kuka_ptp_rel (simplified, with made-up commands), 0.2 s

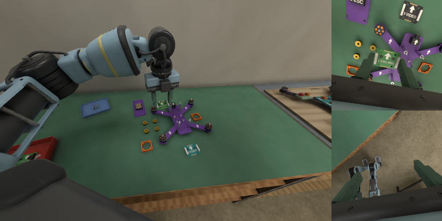R joints 27 122 29 122 129 -90 42, 365 -339 206, 0 0 -100, 0 -100 0, 110. L joints 128 32 -81 93 -84 101 -80, 540 152 97, 0 0 -100, 61 -79 0, 50. Torso joints 325. Base. Head 19 44. Camera 218 27 380, 68 24 -69, 33 -95 0

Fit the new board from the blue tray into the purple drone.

R: PTP_REL {A1 0.00, A2 0.06, A3 0.04, A4 0.02, A5 0.04, A6 0.02, A7 0.04}
L: PTP_REL {A1 -0.14, A2 -6.32, A3 -0.20, A4 -4.08, A5 -0.59, A6 -0.30, A7 0.75}
L: GRIP(47.9)
